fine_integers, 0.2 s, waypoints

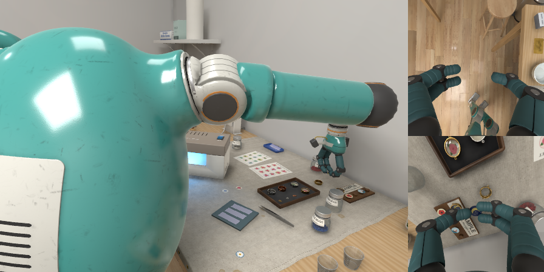R 444 -580 810, 0 0 -100, 95 32 0, 9, tips 0 -16 129, 12 9 130, -12 10 130. L 378 441 983, 34 25 -91, 64 -77 2, 50, tips 0 34 131, 12 -32 132, -12 -33 132. Base. Camera -426 -311 1226, 92 19 -33, 20 -98 1
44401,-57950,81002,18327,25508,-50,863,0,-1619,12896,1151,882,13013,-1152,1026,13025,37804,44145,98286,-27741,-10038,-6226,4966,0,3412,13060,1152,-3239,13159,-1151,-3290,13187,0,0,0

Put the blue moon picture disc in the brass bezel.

45842,-55850,80736,18612,25343,53,0,0,-1359,12781,1151,789,12904,-1151,847,12905,37808,44135,98252,-27746,-10040,-6221,4973,0,3404,13063,1151,-3268,13167,-1151,-3319,13195,-9,-2,0
